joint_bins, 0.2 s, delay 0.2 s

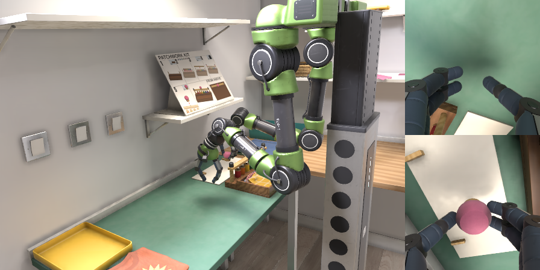R joints -12 -2 113 -18 -68 -155, 520 -160 92, 10 0 -99, -97 22 -10, 38, tips 0 -28 145, 12 28 146, -12 28 146. L joints -16 -16 131 -23 -81 -147, 399 174 113, 1 0 -100, 94 35 1, 27, tips 0 23 146, 12 -21 147, -12 -22 147. Torso joints 635. Base. Camera -361 1193 670, 58 -76 -28, -80 -59 -6

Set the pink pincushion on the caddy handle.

126 124 143 128 116 126 47 128 128 128 128 128 128 128 128 128 128 128 128 128 128 128 54 128 128 128 128 128 128 128 128 128 128 128 128 128
